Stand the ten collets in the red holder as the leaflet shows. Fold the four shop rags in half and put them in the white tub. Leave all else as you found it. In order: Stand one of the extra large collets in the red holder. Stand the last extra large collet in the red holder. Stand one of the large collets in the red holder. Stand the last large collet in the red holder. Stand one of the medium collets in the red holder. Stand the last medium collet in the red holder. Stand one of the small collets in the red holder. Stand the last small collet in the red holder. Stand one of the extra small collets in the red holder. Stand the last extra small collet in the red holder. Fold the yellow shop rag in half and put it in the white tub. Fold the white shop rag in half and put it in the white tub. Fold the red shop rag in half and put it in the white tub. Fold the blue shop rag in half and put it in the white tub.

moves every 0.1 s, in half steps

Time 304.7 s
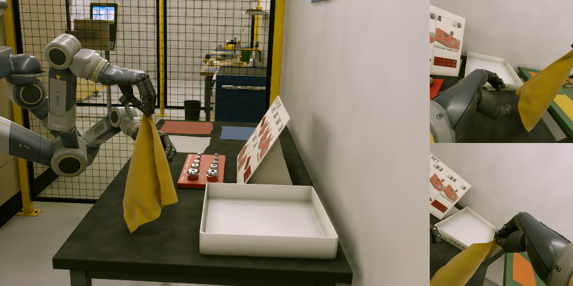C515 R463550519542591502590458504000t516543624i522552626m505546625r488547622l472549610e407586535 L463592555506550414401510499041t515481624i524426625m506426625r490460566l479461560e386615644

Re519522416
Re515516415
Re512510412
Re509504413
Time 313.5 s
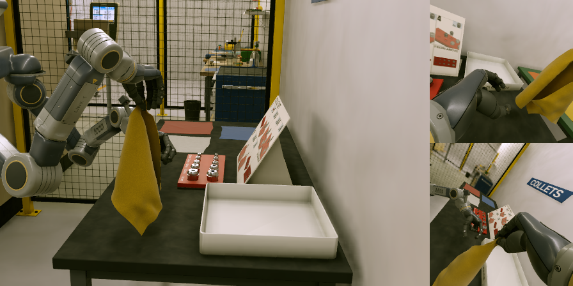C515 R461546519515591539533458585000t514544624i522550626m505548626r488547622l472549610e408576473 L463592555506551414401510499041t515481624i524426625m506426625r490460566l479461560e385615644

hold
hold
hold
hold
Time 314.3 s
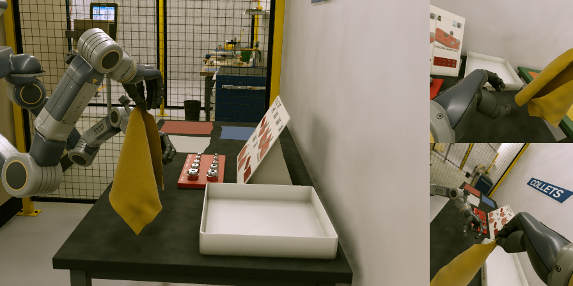C515 R461546519515591539533458585000t514544624i522550626m505548626r488547622l472549610e408576473 L463592555506551414401510499041t515481624i524426625m506426625r490460566l479461560e385615644

hold
hold
hold
hold
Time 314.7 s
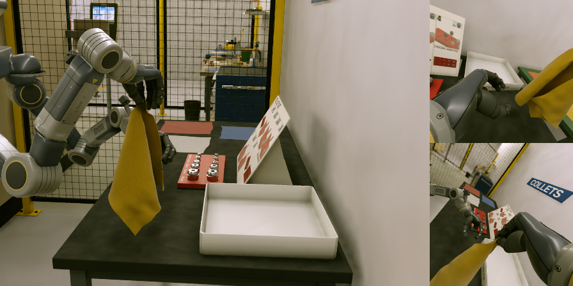C515 R461546519515591539533458585000t514544624i522550626m505548626r488547622l472549610e408576473 L463592555506551414401510499041t515481624i524426625m506426625r490460566l479461560e385615644

hold
hold
hold
hold
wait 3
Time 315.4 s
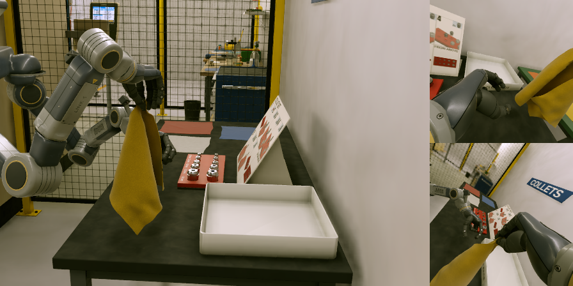C515 R461546519515591539533458585000t514544624i522550626m505548626r488547622l472549610e408576473 L463592555506551414401510499041t515481624i524426625m506426625r490460566l479461560e385615644

hold
hold
hold
hold
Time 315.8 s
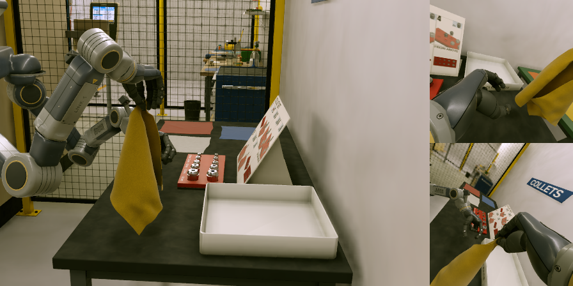C515 R461546519515591539533458585000t514544624i522550626m505548626r488547622l472549610e408576473 L463592555506551414401510499041t515481624i524426625m506426625r490460566l479461560e385615644

hold
hold
hold
hold
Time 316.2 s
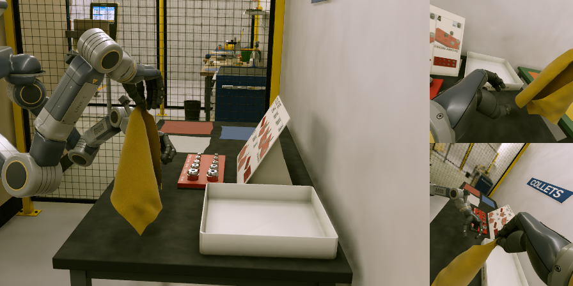C515 R461546519515591539533458585000t514544624i522550626m505548626r488547622l472549610e408576473 L463592555506551414401510499041t515481624i524426625m506426625r490460566l479461560e385615644

hold
hold
hold
hold
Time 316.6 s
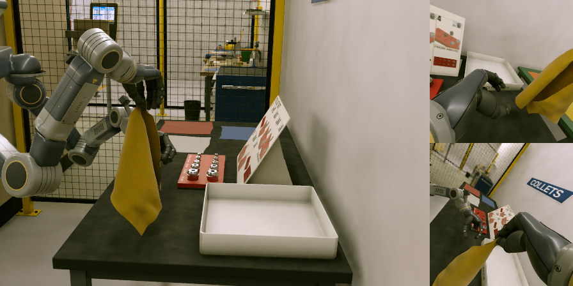C515 R461546519515591539533458585000t514544624i522550626m505548626r488547622l472549610e408576473 L463592555506551414401510499041t515481624i524426625m506426625r490460566l479461560e385615644

hold
hold
hold
hold
L501496498500506500500t500496500i500504500m500505500
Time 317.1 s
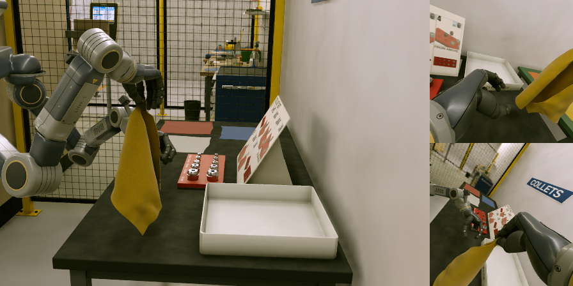C515 R461546519515591539533458585000t514544624i522550626m505548626r488547622l472549610e408576473 L463592555506551414401510499041t515481624i524426625m506426625r490460566l479461560e385615644

L504492493502512501500
L507488489501518502500t500496500i500504500
L508486488501524504500t500496500i499502500l500500499
L508482486499526504500t501486497i499506499m500506498r500500498l500500498
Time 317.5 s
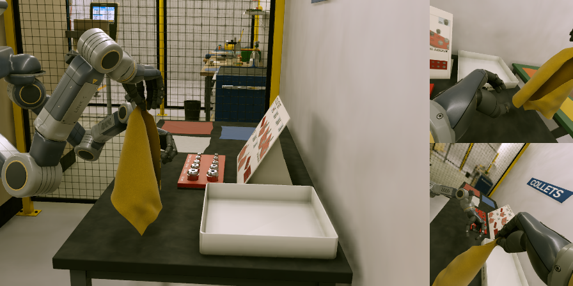C515 R461546519515591539533458585000t514544624i522550626m505548626r488547622l472549610e408576473 L464591553493551414401508513032t516477624i524430625m506431625r490460566l479461560e392609646

L509482484499526504500t500497500i500501500m500502500r500500501l500500499
L511484484501524504500t499503501m500499501r500500501
L510482486501524504500l500500501
L508482486499526504500
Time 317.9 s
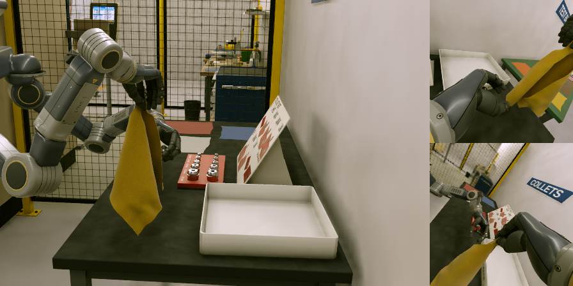C515 R461546519515591539533458585000t514544624i522550626m505548626r488547622l472549610e408576473 L466587549475551418405505531029t515475625i524431625m506431625r490460566l479461559e401602644

L509484484499526504500t500501500m500499500
L509484484501526504500
L509484484501526504500
L509484484499522504500
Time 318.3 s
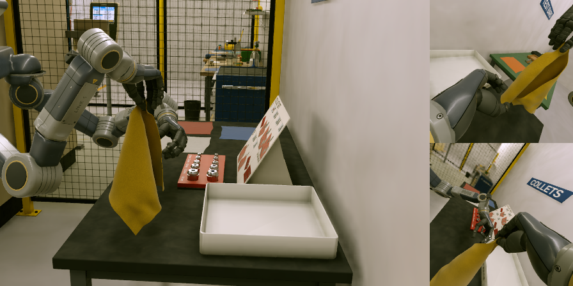C515 R461546519515591539533458585000t514544624i522550626m505548626r488547622l472549610e408576473 L467584546457550425413501550030t515476625i524431625m506431625r490460566l478461560e409594639

L506486485499520504500
L505488491499516502500
L502490494500510500500
L499496498500506500500
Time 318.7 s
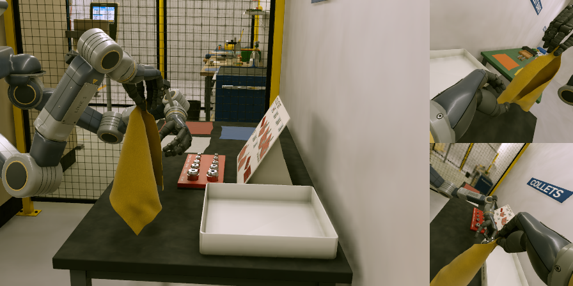C515 R461546519515591539533458585000t514544624i522550626m505548626r488547622l472549610e408576473 L469581543447549430420500560030t515476625i524431625m506431625r490460566l478461560e414589634

hold
hold
hold
hold
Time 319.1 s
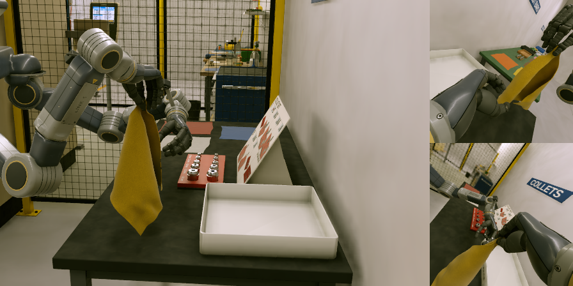C515 R461546519515591539533458585000t514544624i522550626m505548626r488547622l472549610e408576473 L469581543446548431421500561030t515476625i524431625m506431625r490460566l478461560e415589633

hold
hold
hold
L498498501
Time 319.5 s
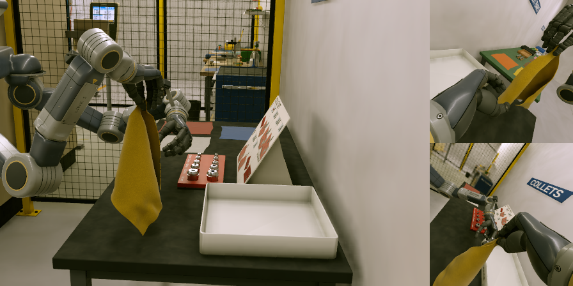C515 R461546519515591539533458585000t514544624i522550626m505548626r488547622l472549610e408576473 L469581543447548431421500561030t515476625i524431625m506431625r490460566l478461560e415589633

hold
hold
hold
hold
L494502500500496500500t500504500i500496500m500496500
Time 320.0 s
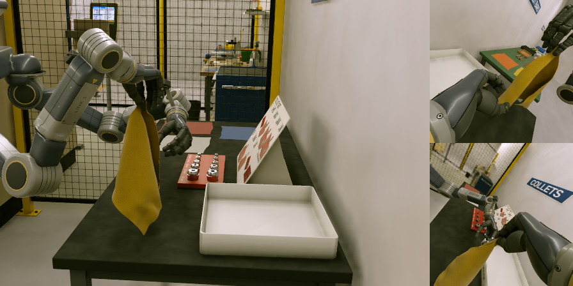C515 R461546519515591539533458585000t514544624i522550626m505548626r488547622l472549610e408576473 L469581543447548430421500561030t515476625i524431625m506430625r490460566l478461560e415589633

L488504497500494500500e492506512
L481506495500492500500
L477506494499488502500
L473508493499486502500
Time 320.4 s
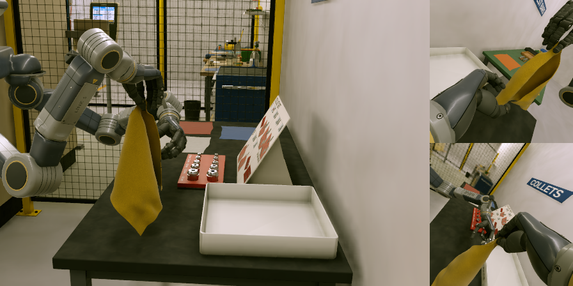C515 R461546519515591539533458585000t514544624i522550626m505548626r488547622l472549610e408576473 L465583542452548427416499555038t515479625i524427625m506427625r490460566l478461560e412592636

L475508493498486499500
L475508491498488499500
L475508491498488501500
L476510489499488502500
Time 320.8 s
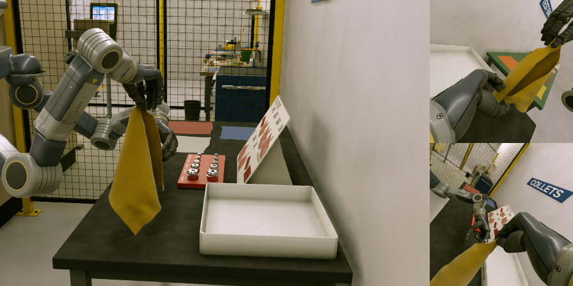C515 R461546519515591539533458585000t514544624i522550626m505548626r488547622l472549610e408576473 L460585539459547421411500546038t515480625i524427625m506427625r490460566l478461560e407598639

L478508488500488500500
L479508486498490499500
L481510485
L484510483500498500500
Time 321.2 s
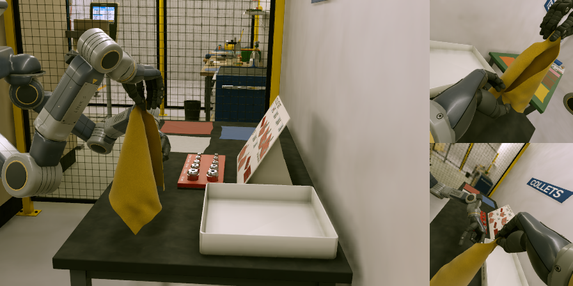C515 R461546519515591539533458585000t514544624i522550626m505548626r488547622l472549610e408576473 L457587536464546419409500541038t515480625i524427625m506427625r490460566l478461560e404601640

L484510483
L486510482e501502496
L487510480e501500496
L487510480
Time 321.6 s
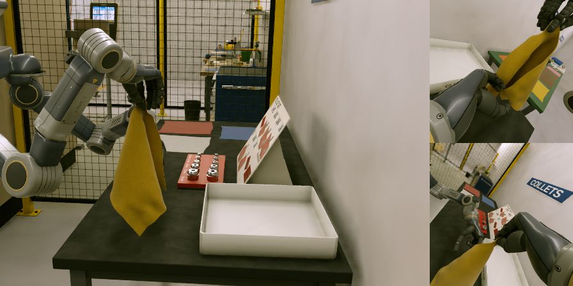C515 R461546519515591539533458585000t514544624i522550626m505548626r488547622l472549610e408575473 L454590532464546419409500540038t515480625i524427625m506427625r490460566l478461560e404602639

L489510480
L490508483
L492508485
L493506488
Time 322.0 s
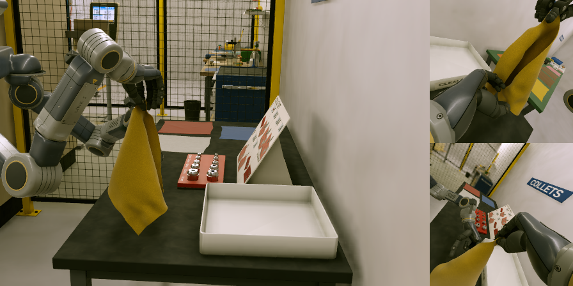C515 R461546519515591539533458585000t514544624i522550626m505548626r488547622l472549610e408576473 L453592528464546419409500540038t515480625i524427625m506427625r490460566l478461560e404603637

L494504492
L495502496
hold
hold
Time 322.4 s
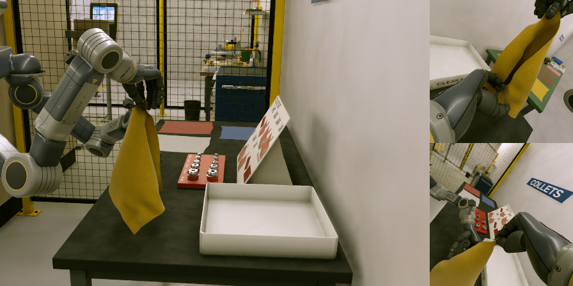C515 R461546519515591539533458585000t514544624i522550626m505548626r488547622l472549610e408576473 L452592527464546419409500540038t515480625i524427625m506427625r490460566l478461560e403603636

hold
hold
hold
hold
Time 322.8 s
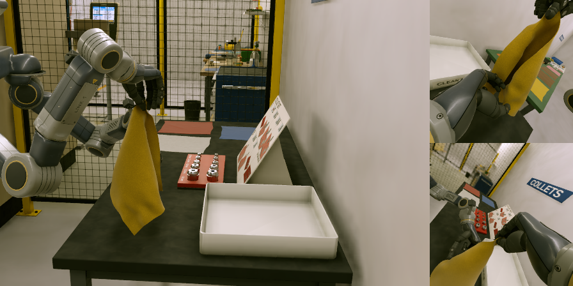C515 R461546519515591539533458585000t514544624i522550626m505548626r488547622l472549610e408576473 L452592527464546419409500540038t515480625i524427625m506427625r490460566l478461560e403603636

hold
hold
hold
hold
